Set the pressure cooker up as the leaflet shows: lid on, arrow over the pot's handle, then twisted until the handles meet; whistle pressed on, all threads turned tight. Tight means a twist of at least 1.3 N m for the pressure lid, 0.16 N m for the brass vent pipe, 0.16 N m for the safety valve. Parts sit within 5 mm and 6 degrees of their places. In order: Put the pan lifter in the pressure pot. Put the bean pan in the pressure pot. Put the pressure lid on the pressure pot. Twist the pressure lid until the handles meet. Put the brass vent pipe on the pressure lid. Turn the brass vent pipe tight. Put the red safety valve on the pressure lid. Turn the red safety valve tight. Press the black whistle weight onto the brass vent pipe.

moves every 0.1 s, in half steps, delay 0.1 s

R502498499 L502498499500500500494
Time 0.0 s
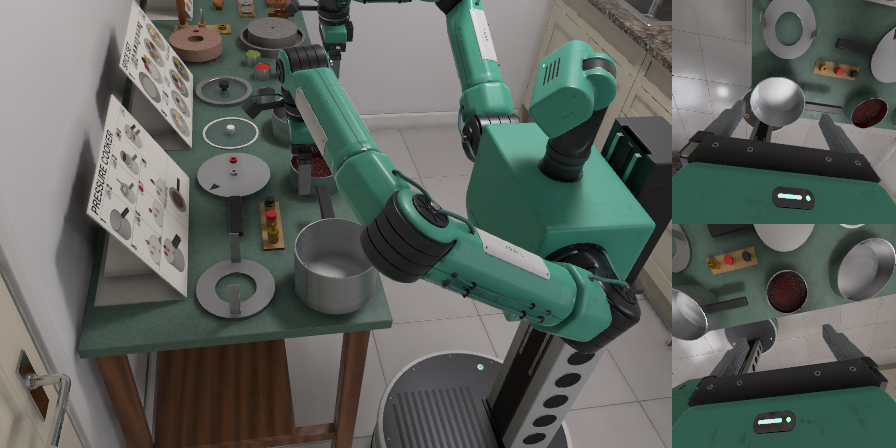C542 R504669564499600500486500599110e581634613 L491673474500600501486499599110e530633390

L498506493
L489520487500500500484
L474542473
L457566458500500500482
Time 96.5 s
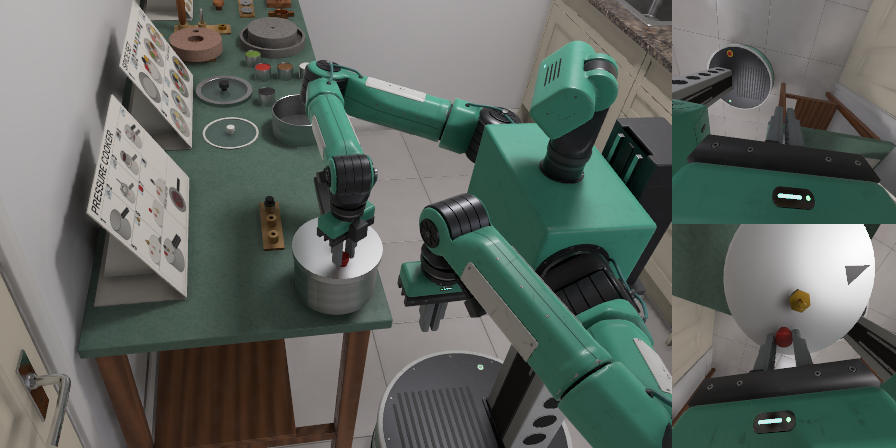C542 R514717461500600499587500549024e502669554 L545684394500600500402500482004e593642316

R501498504502612500500
R501498504502614500500
R501498504502614500500e504476499
R503498505502614500500
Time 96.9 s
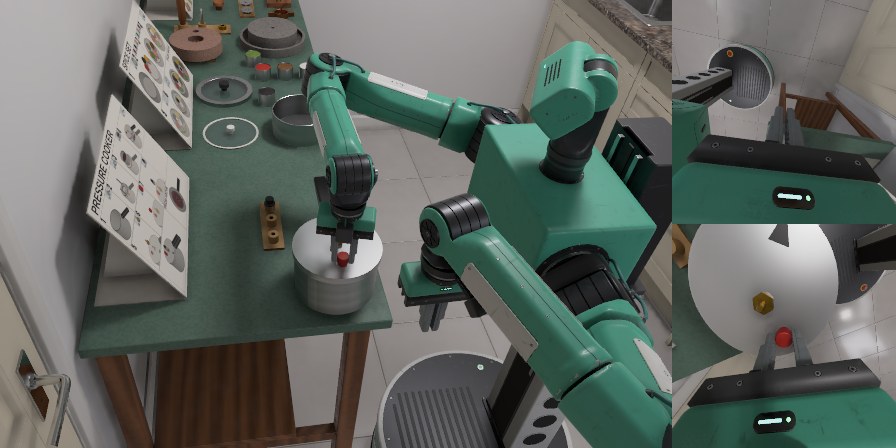C542 R514717461500600499595500468024e503665554 L545684394500600500402500482004e593642316

R503498505502612500500
R503498505502614499500
R503498505502614499500e506474501
R503498505502612500500
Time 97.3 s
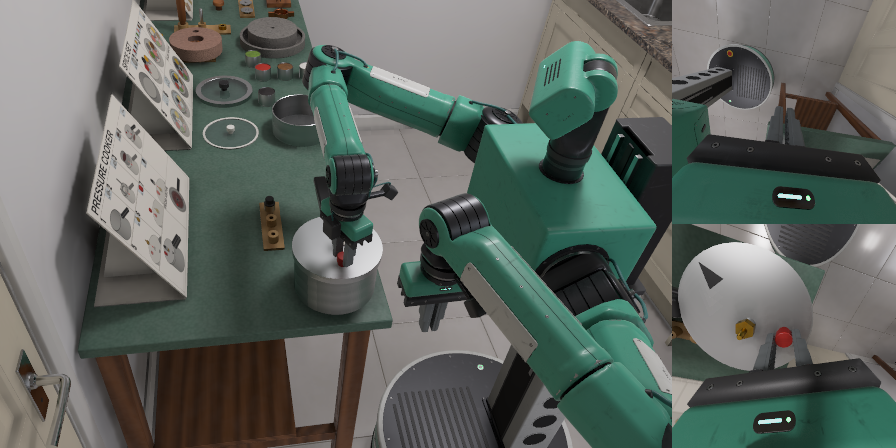C542 R514717461500600499540499408024e504660554 L545684394500600500402500482004e593642316

R503498505502612500500
R503498505502612500500
R503498503502610500500
R503498503502592499500
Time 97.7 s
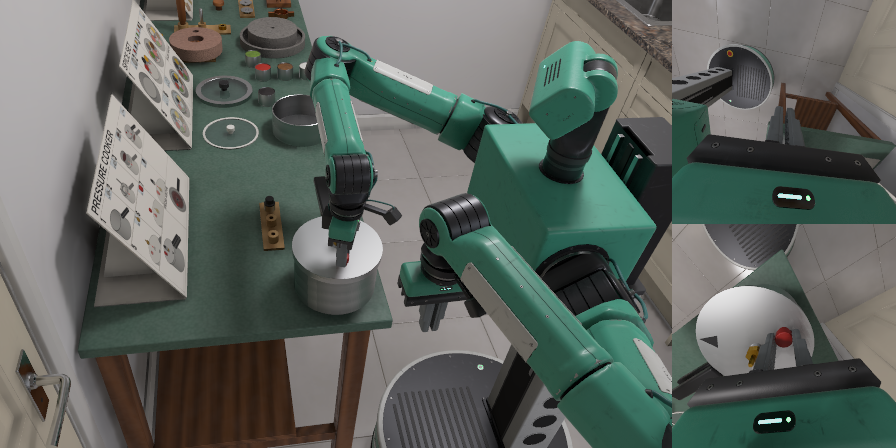C542 R514717461500600499460499409024e506655554 L545684394500600500402500482004e593642316

R501498502502566499500
R501498504502536500500
hold
R501498502500504500500
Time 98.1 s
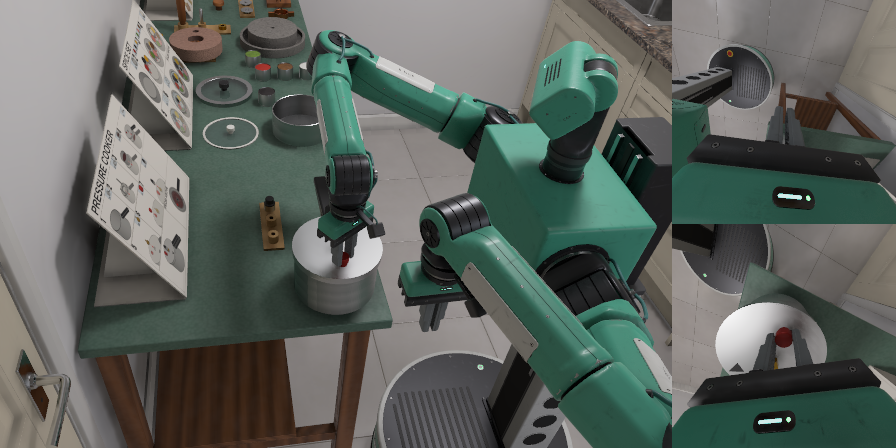C542 R514717461500600500427500432025e506653554 L545684394500600500402500482004e593642316

hold
R501498502500502500521
hold
hold
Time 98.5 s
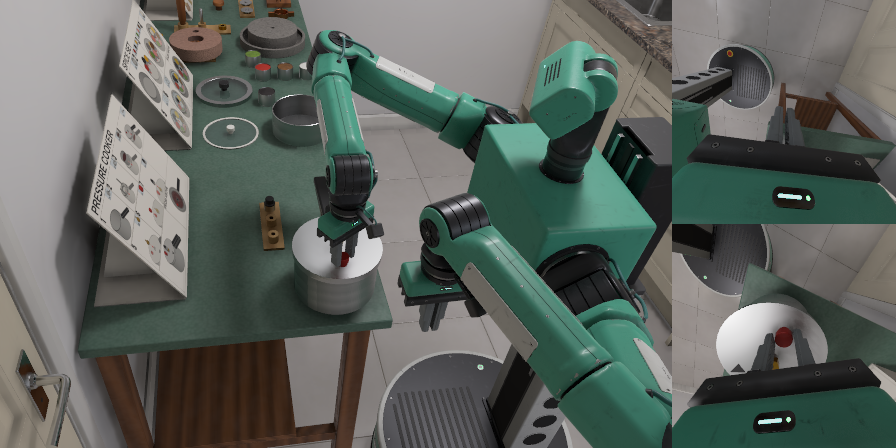C542 R514717461500600500427500432046e506653554 L545684394500600500402500482004e593642316

hold
hold
hold
R503484503e504488501
R501464502e508478502
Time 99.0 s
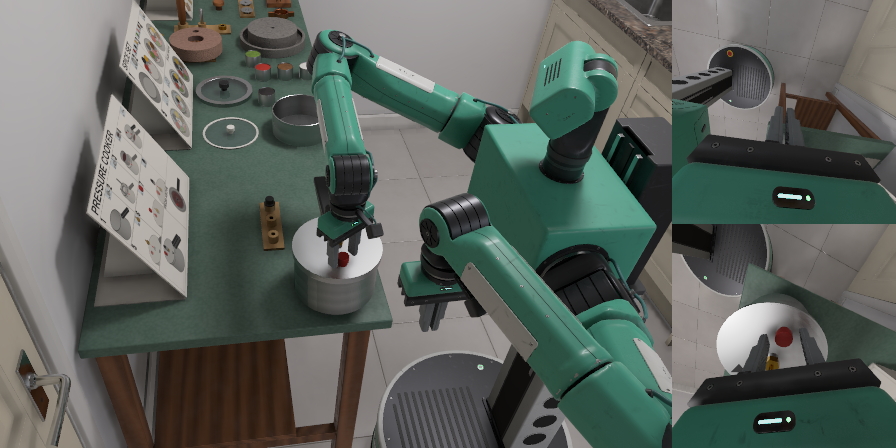C542 R514716462500600500426500432045e506652554 L545684394500600500402500482004e593642316

R499436506
R495420513
R480440538500496500500
R462474567500494500500
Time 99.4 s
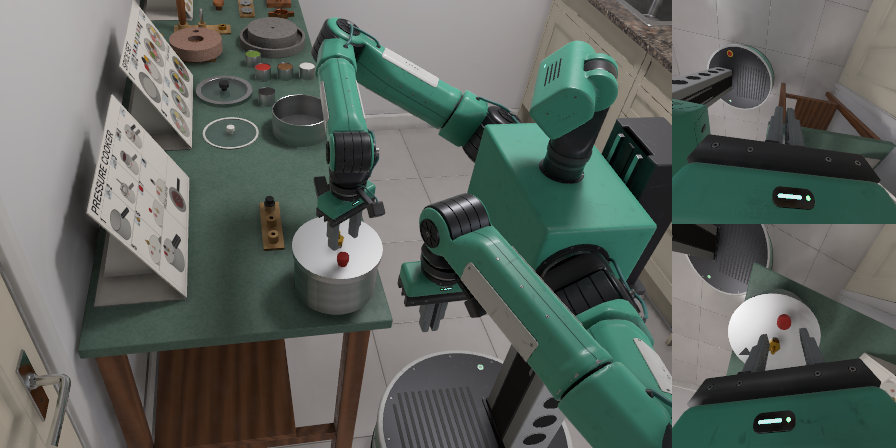C542 R512703465500600500427500432045e510647558 L545684394500600500402500482004e593642316

R449514586500494500500
R443538595500494500500
R442548597500492500500
R443546595500492500500
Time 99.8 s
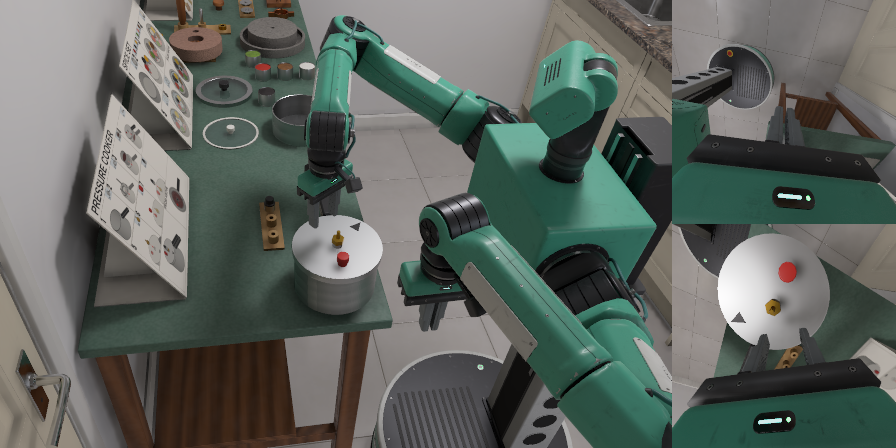C542 R500709484500600500431500428045e515655576 L545684394500600500402500482004e593642316

R445546595500492500500e534538570
R445548595500492500500
R443546595501494502500
R443546595501494502500
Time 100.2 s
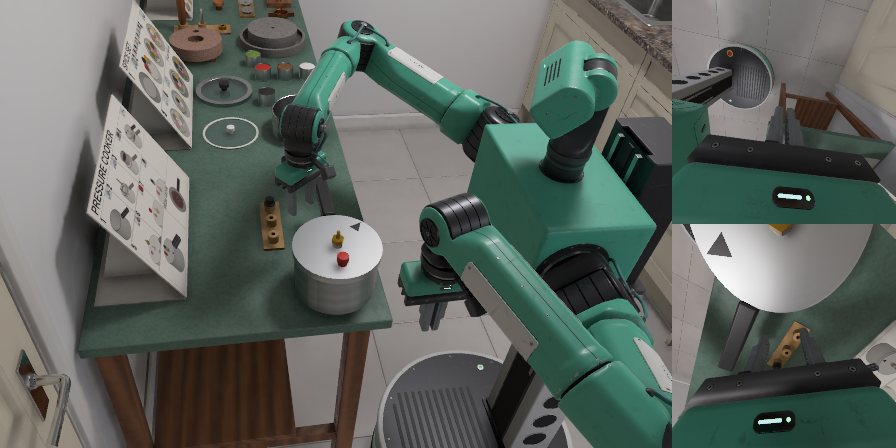C542 R487719505500600500435500424045e523664591 L545684394500600500402500482004e593642316

R443546595500492500500
R443548595500492500500
R446544590500494502500
R450540582501494502500e524518527
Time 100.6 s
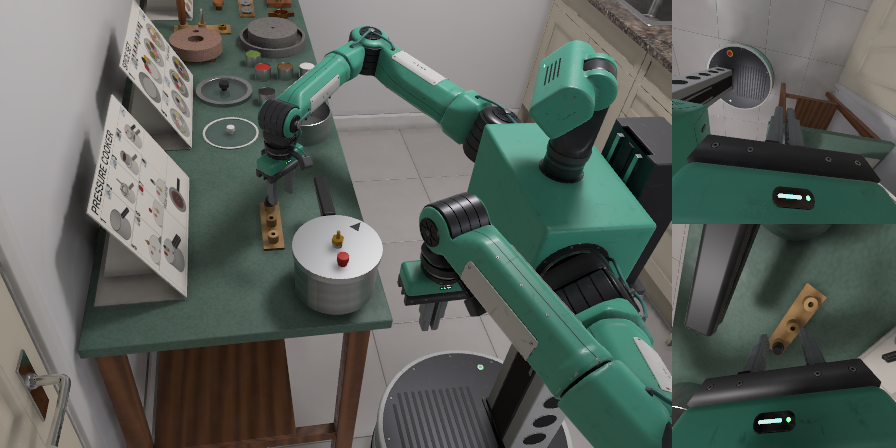C542 R475729525500600499439500421045e530672600 L545684394500600500402500482004e593642316

R464528559e513508514
R479514536500498500500
R492506516500498500500
hold
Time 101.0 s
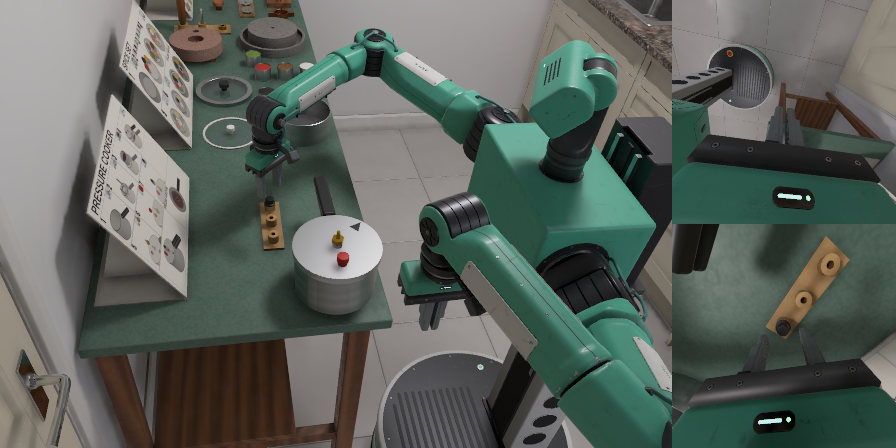C542 R469734534501600499441500419045e533673603 L545684394500600500402500482004e593642316

hold
hold
hold
R502498499
R503498497
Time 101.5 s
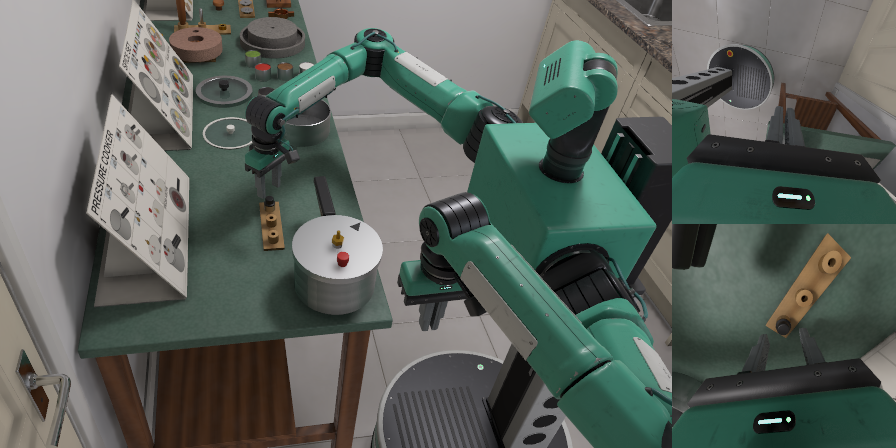C542 R469734534500600500441500419045e532673603 L545684394500600500402500482004e593642316

hold
hold
hold
R501518502
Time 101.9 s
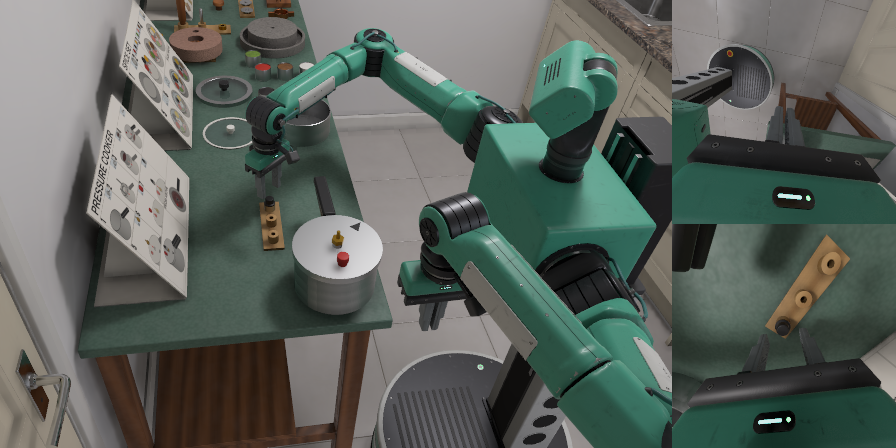C542 R470734534500600500441500419045e532673603 L545684394500600500402500482004e593642316

R503538505
R503548505
R501544502
R502538500
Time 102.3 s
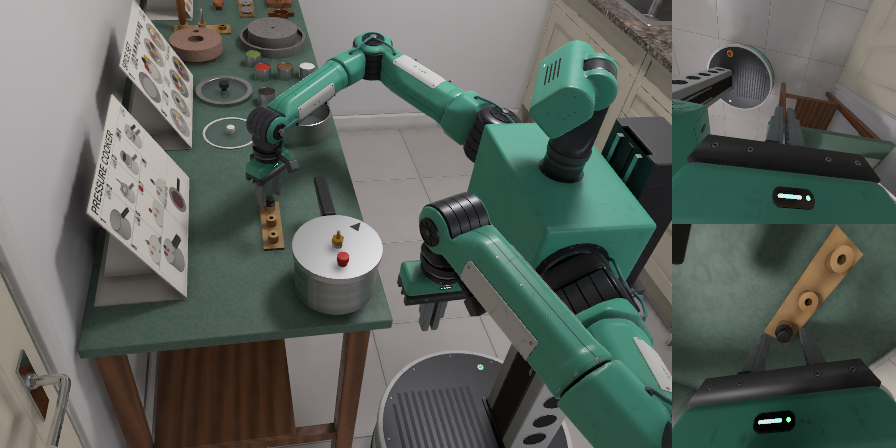C542 R469743535500600500441500419045e532677603 L545684394500600500402500482004e593642316

R502528499
R502516499
hold
hold
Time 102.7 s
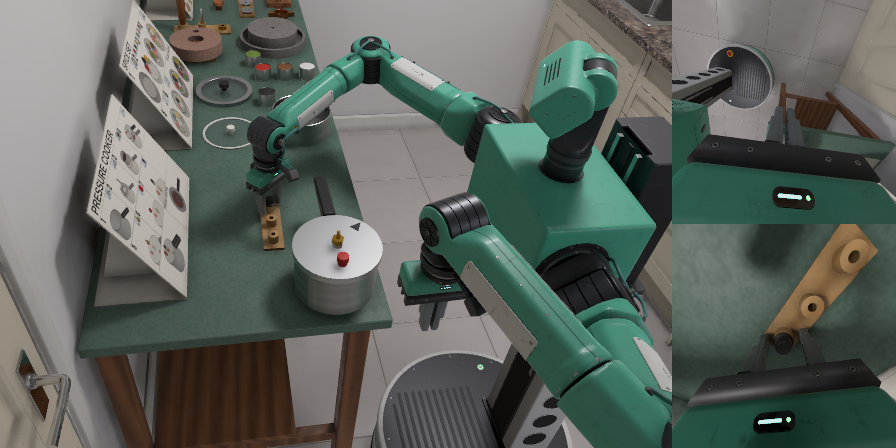C542 R470748534500600500441500419045e532678602 L545684394500600500402500482004e593642316

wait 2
R502498500500500500460
R502498500500500500460
R502498500500500500460
R502498500500500500472
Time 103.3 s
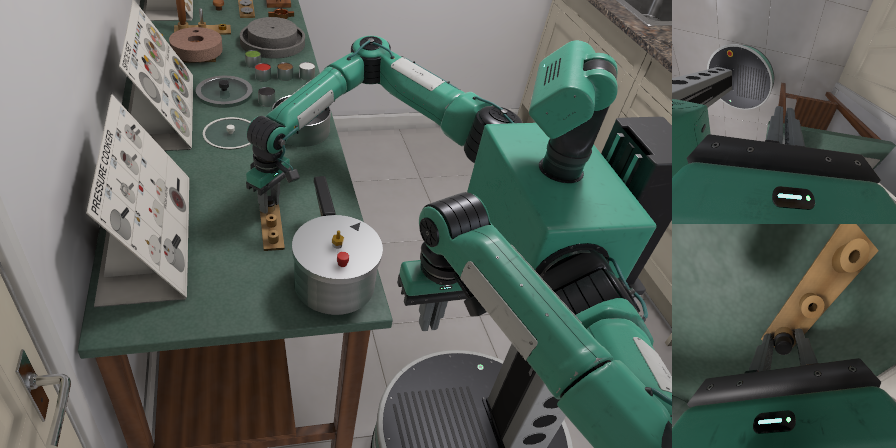C542 R470748534500600500441500419028e532678603 L545684394500600500402500482004e593642316

R502496500
R502484500
R503466497
R509442488
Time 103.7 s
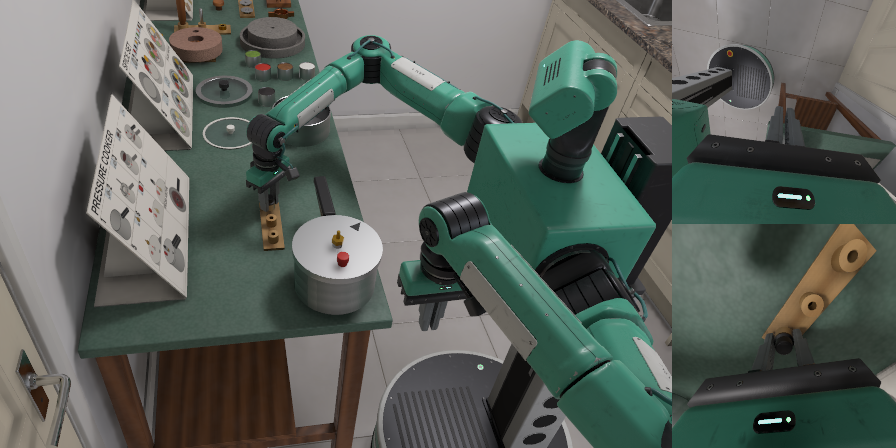C542 R470745534500600500441500419027e532677603 L545684394500600500402500482004e593642316

R519424476e496470493
R535422453e491466487
R548428432e483468479
R557434422500498500500e476470471
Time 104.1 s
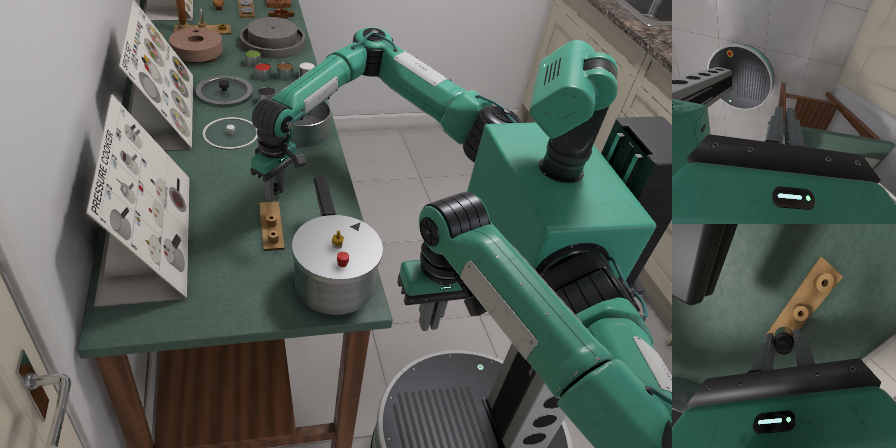C542 R476729525500600500441500419027e531671601 L545684394500600500402500482004e593642316

R560438418e472468464
R562442417e469468459
R563442415e467464452
R560444416500498500500e466464448
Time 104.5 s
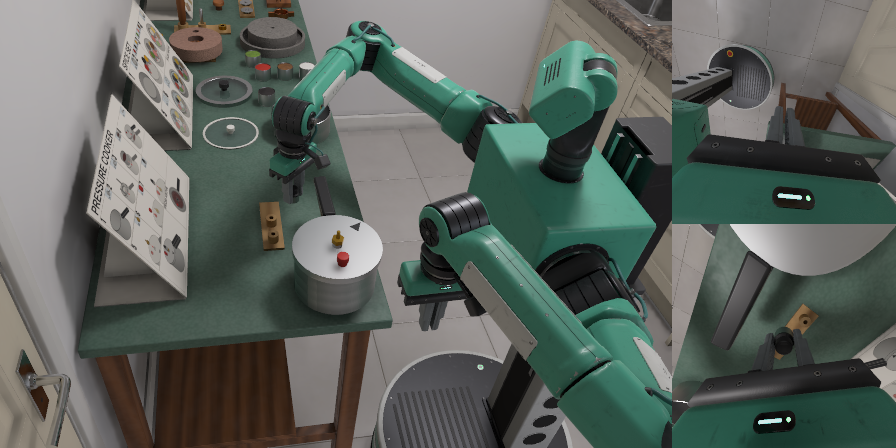C542 R489717507500600500442500419027e525663593 L545684394500600500402500482004e593642316

R563446415e465460442
R563454413e465462435
R566462411e465462427
R563474415499498498500e469464428
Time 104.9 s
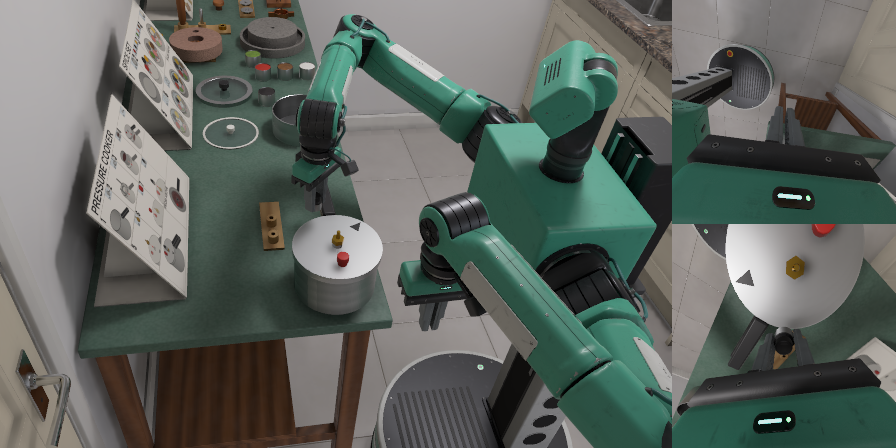C542 R502707488499600500443500418027e517655580 L545684394500600500402500482004e593642316

R557484424e471474429
R543490443
R527496466
R514498485
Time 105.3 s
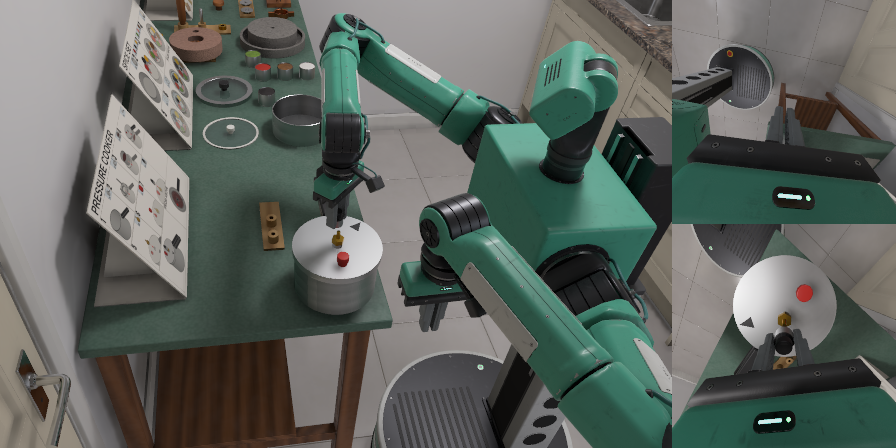C542 R511705475500600500443500418027e513650568 L545684394500600500402500482004e593642316

hold
hold
hold
hold
hold
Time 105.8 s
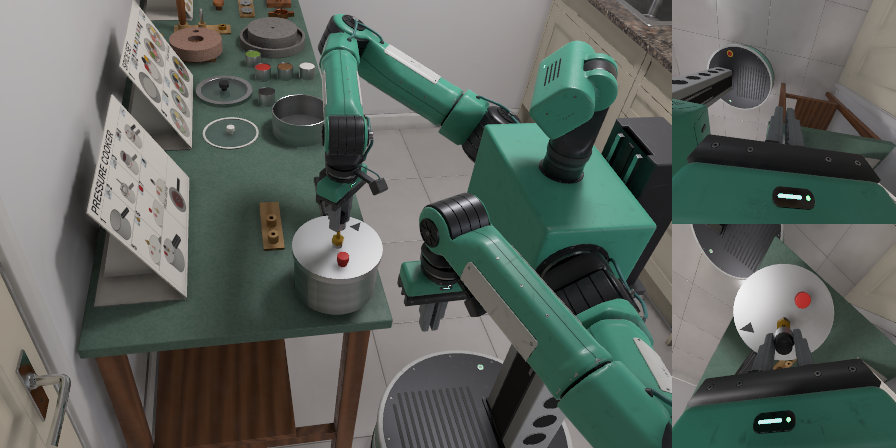C542 R512705474501600500443500418027e512650568 L545684394500600500402500482004e593642316

hold
R503500505
hold
hold
hold
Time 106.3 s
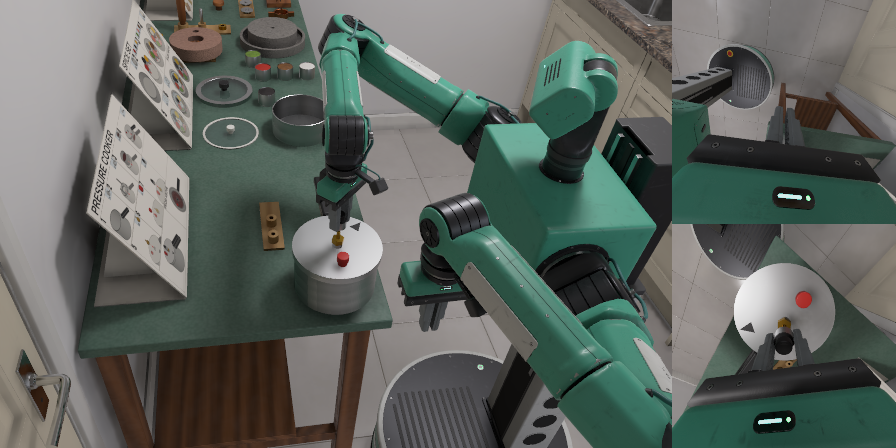C542 R512705475501600500443500418027e513650568 L545684394500600500402500482004e593642316

R500510500
R500522502
R501524502
R501520502500500502500
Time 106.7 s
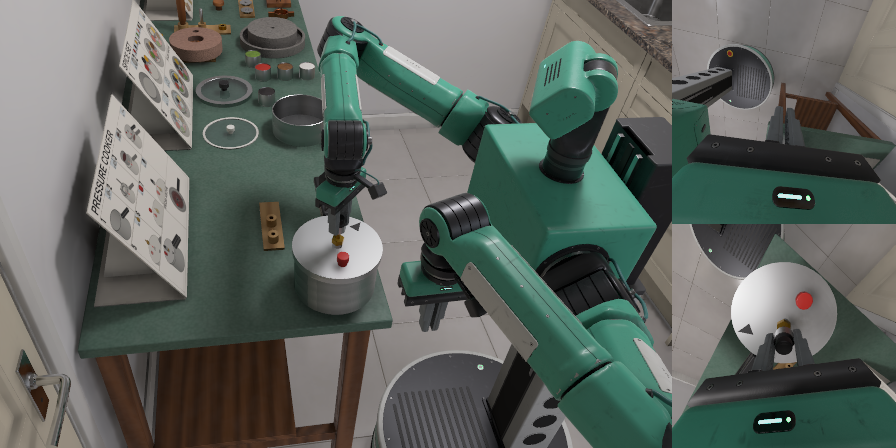C542 R511709475501600500443500418027e512652568 L545684394500600500402500482004e593642316

R502518500
R502518500
hold
R501502502
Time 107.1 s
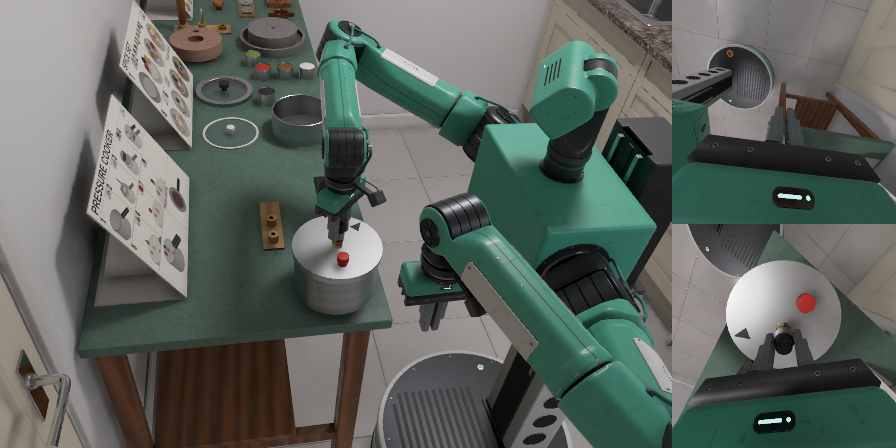C542 R511713475500600500443500418027e511654568 L545684394500600500402500482004e593642316

hold
hold
R502506500
R502512500
R501514502
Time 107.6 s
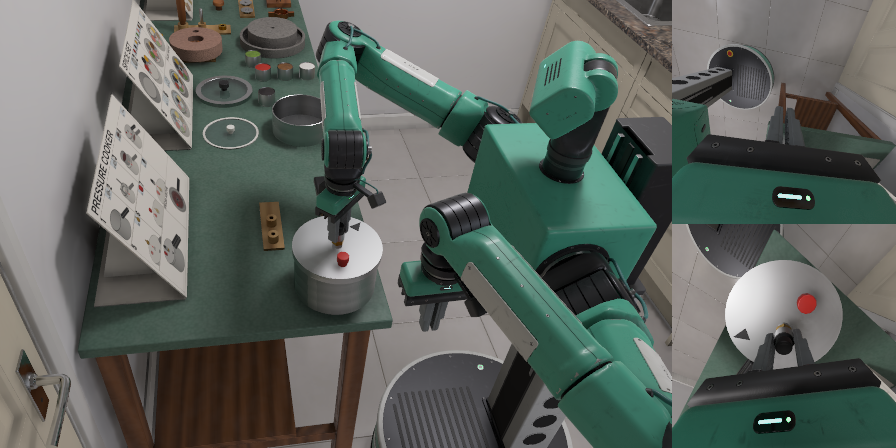C542 R511713475500600500443500418027e511654568 L545684394500600500402500482004e593642316

R501518502
hold
R502518500
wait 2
R502506500
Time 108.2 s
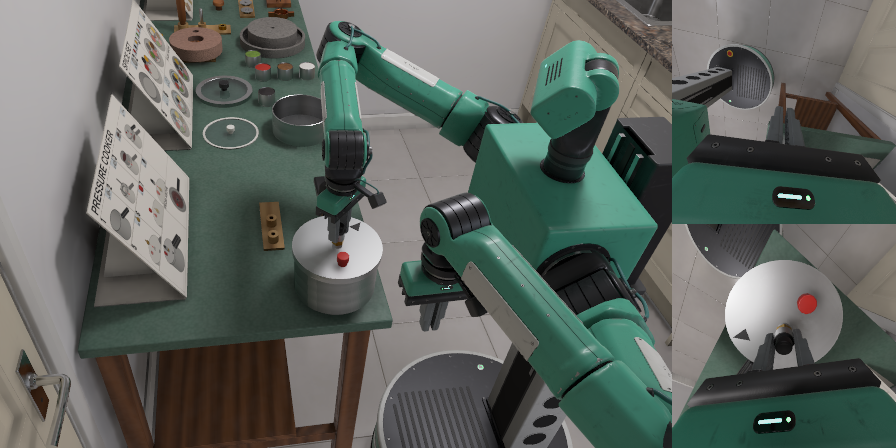C542 R511713475500600499443499418027e511654568 L545684394500600500402500482004e593642316

R502498500
R502496500
hold
hold
hold
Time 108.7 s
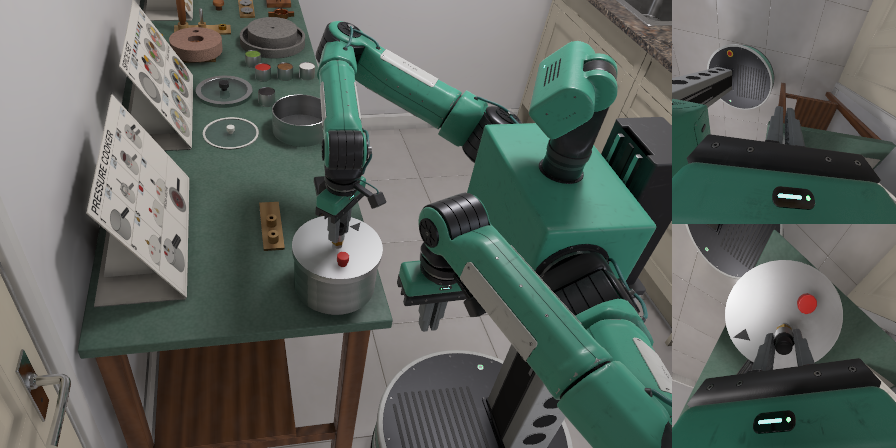C542 R511713475500600499443499418027e511654568 L545684394500600500402500482004e593642316

R502496500502500500518
hold
hold
hold
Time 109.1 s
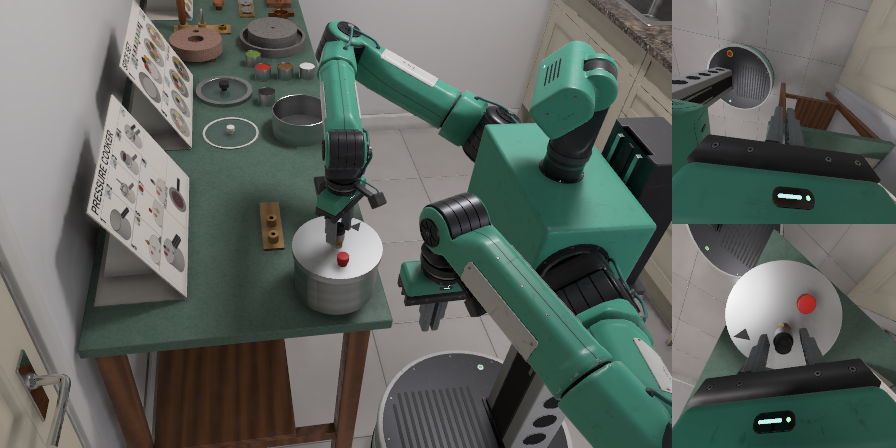C542 R511713475500600500443500418045e511654567 L545684394500600500402500482004e593642316

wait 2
R501482502
R501462502
R502434500
R500410500
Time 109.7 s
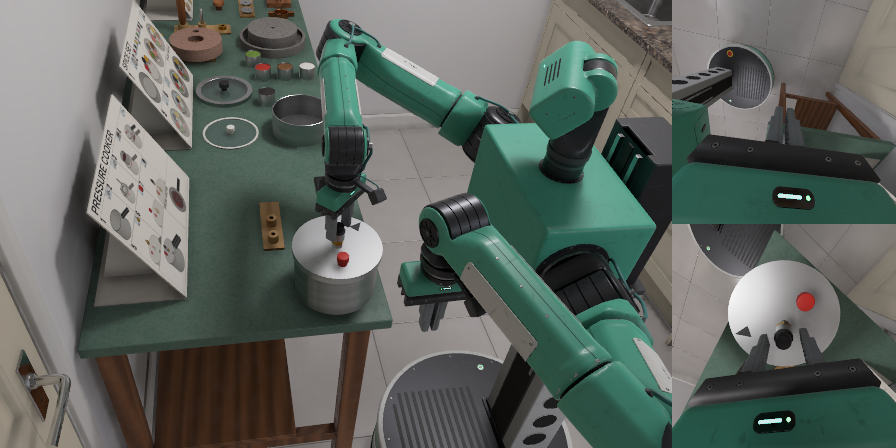C542 R511708475500600500443500418045e512651568 L545684394500600500402500482004e593642316

R500398500e519452499
R502402500
R501426502
R501450502
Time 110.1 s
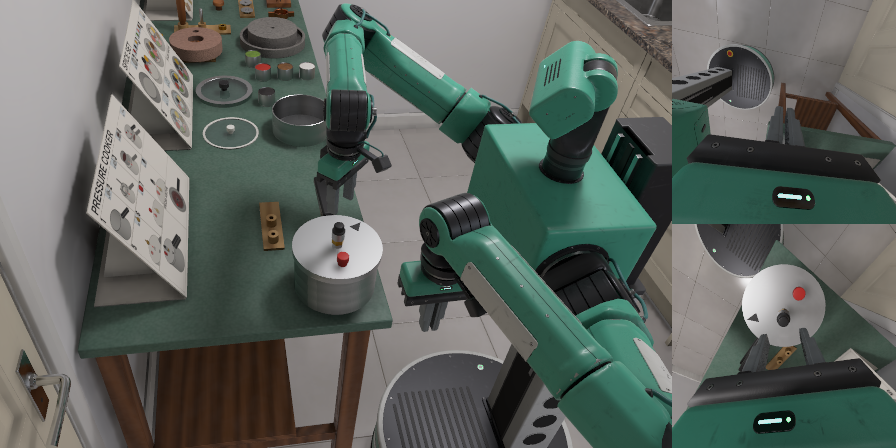C542 R512687475500600500443500418045e516642567 L545684394500600500402500482004e593642316

R501476502
hold
hold
hold
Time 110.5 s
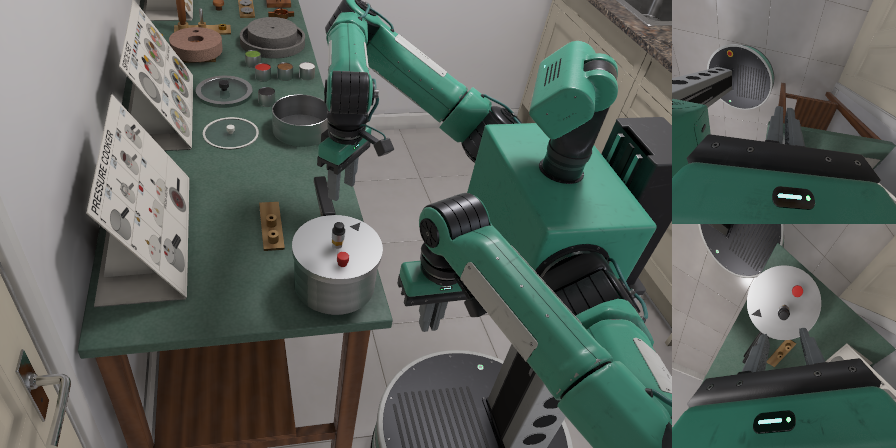C542 R511683475500600500443500418045e516640567 L545684394500600500402500482004e593642316

hold
R502498500
hold
hold
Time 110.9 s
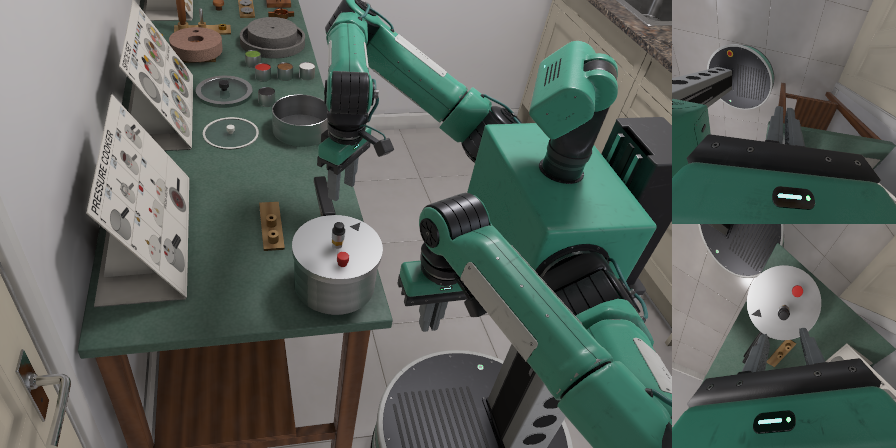C542 R511683475500600500443500418045e516640567 L545684394500600500402500482004e593642316

hold
hold
hold
hold
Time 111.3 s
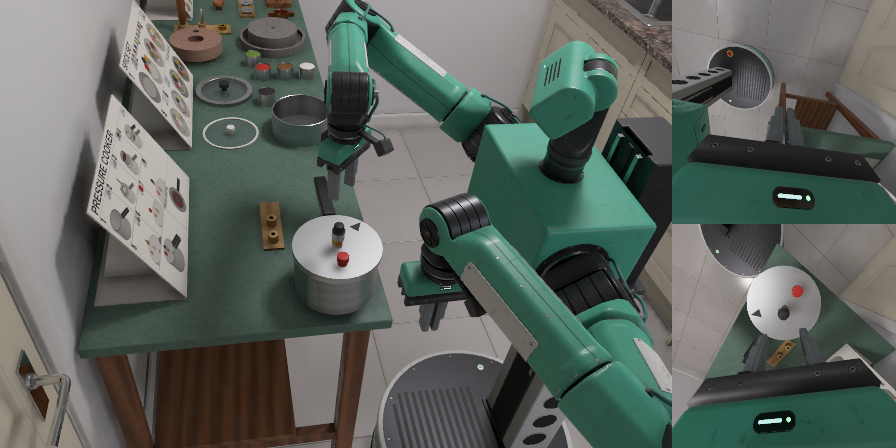C542 R511683475500600500443500418045e516640567 L545684394500600500402500482004e593642316

done
